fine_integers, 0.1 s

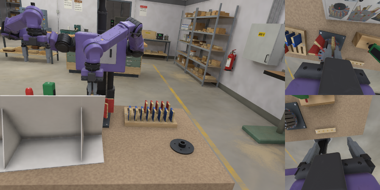R 369 -318 289, 0 0 -100, 0 -100 0, 94. L 556 -30 181, 0 0 -100, -5 -100 0, 11. Base. Camera 1401 19 515, -91 21 -36, 18 98 10
36886,-31762,28931,-31407,-34,-52,9400,55626,-3042,18065,-31361,716,6,1102,0,0,0

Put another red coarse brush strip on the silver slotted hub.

36960,-31769,28907,-31407,-34,-42,9400,55644,-3055,13963,-31353,739,64,3,3,-1,-2
